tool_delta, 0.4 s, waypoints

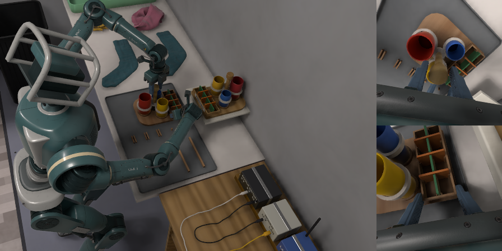R 107 1331 1133, -22 79 58, 93 0 36, 63. L -9 1215 1174, -1 100 0, 67 0 74, 42. Base. Camera 1369, 9 78 62, 99 -11 0

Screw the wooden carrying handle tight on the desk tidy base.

R500501500499500502494 L500500499500500494496 B500500500
